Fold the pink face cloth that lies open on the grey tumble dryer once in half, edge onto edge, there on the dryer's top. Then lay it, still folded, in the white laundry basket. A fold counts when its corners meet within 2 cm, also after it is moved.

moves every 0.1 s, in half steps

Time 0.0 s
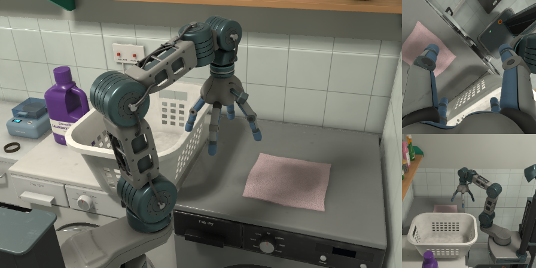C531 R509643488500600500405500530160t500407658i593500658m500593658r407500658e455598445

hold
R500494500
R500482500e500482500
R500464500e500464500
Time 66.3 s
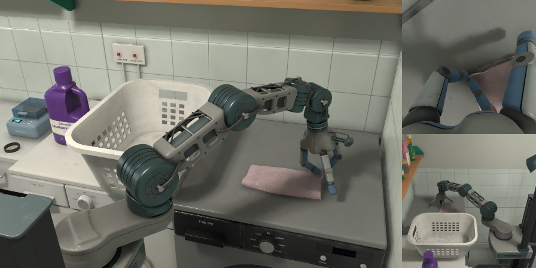C531 R588700520519598503402519496010t500484655i622500640m500513654r379500640e515623482

R500514500t500497503i503500497m500507504r497500497
Rt500502499i500500501m500497499r500500501
Rt500498501i501500499m500504502r499500499
Rt500499501m500503502
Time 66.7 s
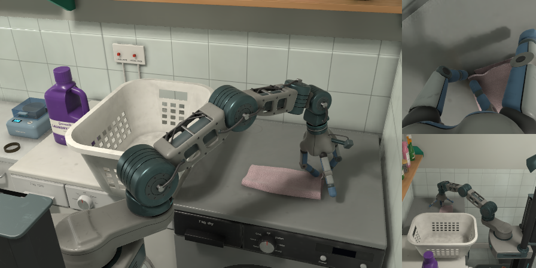C531 R588701520519598503402519496016t500482657i624500638m500517656r377500639e515624482

hold
hold
R497502500t500505500m500496501
hold
R497502500t500505500m500495500
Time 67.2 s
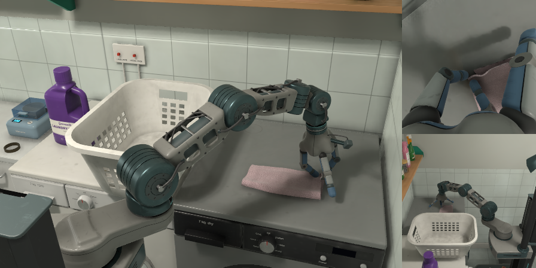C531 R587701520519598503402519496009t500486658i624500638m500514658r376500638e515623482

Rt500505500m500495500
R497502500t500505500m500495500
Rt500505500m500495500
R498502501t500506500m500495500
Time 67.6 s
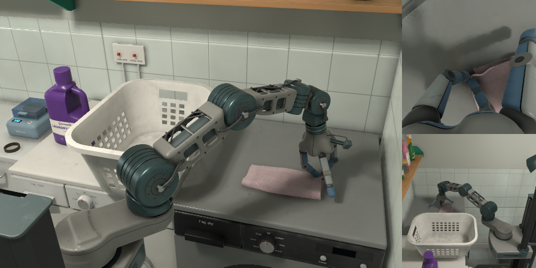C531 R587702520519598503402519496002t500489659i624500638m500511658r376500638e515623481

R498502501t500507499m500493499
Rt500505497m500494497
Rt500512493i498500502m500484491r502500502
R498500501t500517490i494500505m500476486r506500505
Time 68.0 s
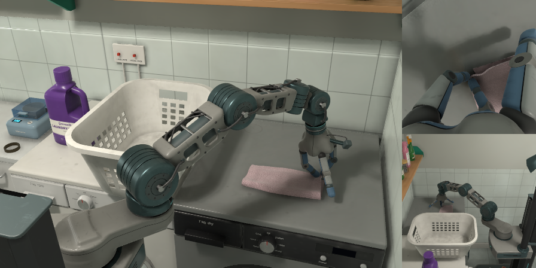C531 R587702520519598503402519496000t500490659i623500639m500510659r377500639e515622481

R494482499500502500500t500519489i493500506m500474484r507500506
R488464496501504502500i493500506r507500506
R481460487501506502500i493500505r507500505
R478470476500506503500i493500505r507500505
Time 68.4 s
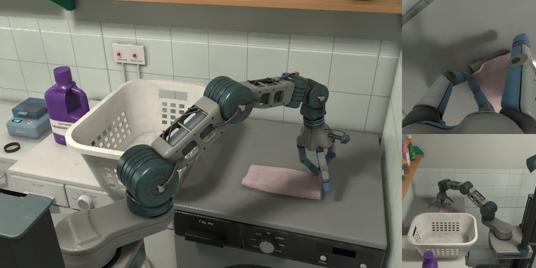C531 R584696519518598503402518499000t500491659i616500645m500509659r384500645e513617480

R478484469501504504500i493500505r507500505e491462470
R480496468i493500505r507500505e494468467
R488500476501502502500i493500505r507500505
Rr505500503
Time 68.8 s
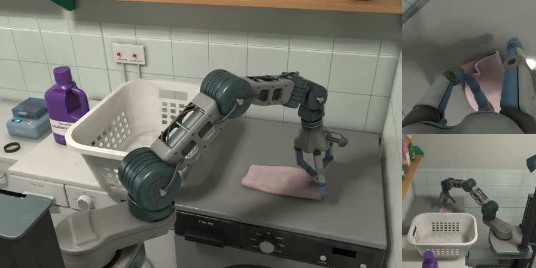C531 R580694513517599503401517501000t500491659i607500652m500509659r393500652e511610474

Ri498500501r501500501
Ri502500499r499500499
Rr500500499
Ri500500499r498500499
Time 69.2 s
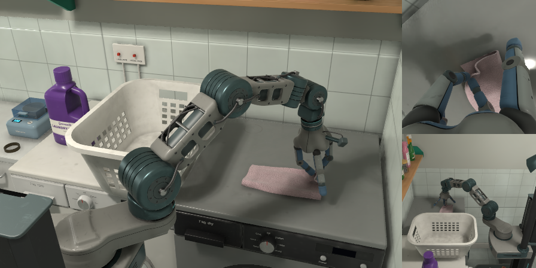C531 R580694513517599503401516501000t500491659i607500651m500509659r394500652e511610474

R504506502i501500499r499500499
R513512505r503500501
R519518509i496500502r502500501
R516520509r504500502
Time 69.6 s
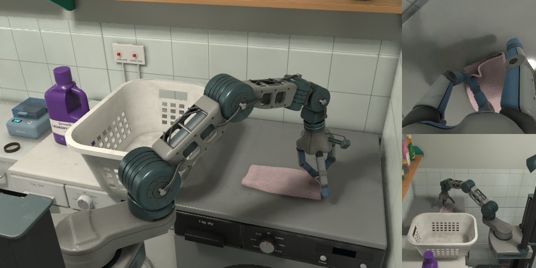C531 R583697514516599503401516501000t500491659i606500652m500509659r395500652e513614476

R511518505i495500503r505500502
R508516504i495500502r504500502
R505514504i496500502r504500502
Rr504500502
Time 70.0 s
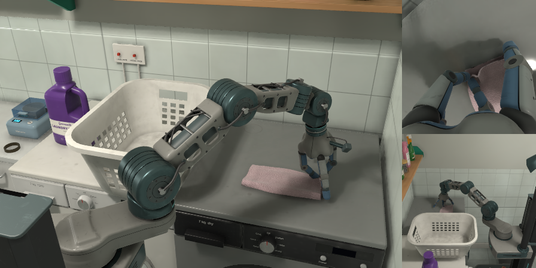C531 R584700515516599503401516501000t500491659i600500655m500509659r400500655e514617477

Ri497500501
hold
hold
R504500499t500516491i502500499m500478486r498500499
R507500500t500506495i512500494m500490492r487500493
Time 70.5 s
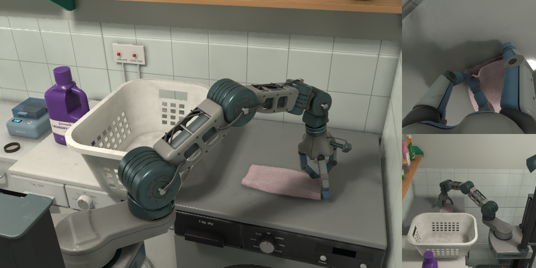C531 R585700515516599503401516501000t500491659i597500656m500509659r403500656e515618477

R507500500t500494498i520500488m500505497r485500491
R506500501t500490499i519500488m500510499r481500488
R506500501t500489500i514500490m500511500r484500489
R504500499t500493501i510500492m500508501r488500490
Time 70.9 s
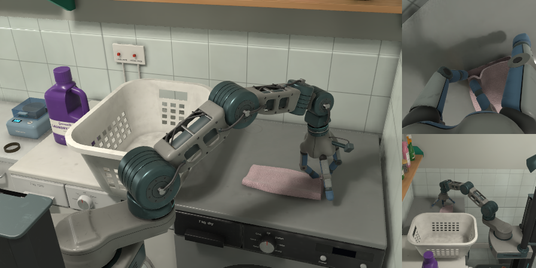C531 R586700515516599503401516501016t500482657i618500644m500517657r383500644e515619477

R504500499t500498500m500503500
R502498499
R502492499t500501500i502500498r498500498
R500484500
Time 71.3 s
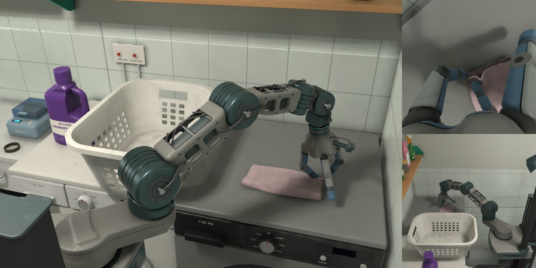C531 R587700515516599503401516501021t500480657i623500639m500520657r377500639e516620477

R500478500499500498500
R500474503499500496500
R501478504
R501484504500500497500
